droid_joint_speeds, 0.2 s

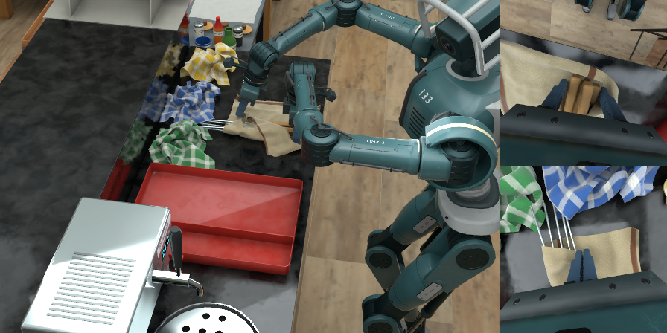R joints 97 26 -103 78 84 -71 -126, 604 -130 38, 31 0 -95, 0 -100 0, 2. L joints 88 1 -91 81 88 -89 80, 431 -77 18, 1 0 -100, 1 100 0, 60. Torso joints 417. Base. Camera 341 1548 1359, 10 -73 -67, -99 -15 1

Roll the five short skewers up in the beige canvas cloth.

[0.00, 0.00, 0.00, 0.00, 0.00, 0.00, 0.00, 0.97, 0.00, -0.01, 0.00, -0.01, 0.01, 0.00, -0.01, 0.49, 0.000, 0.000, 0.000, 0.00]
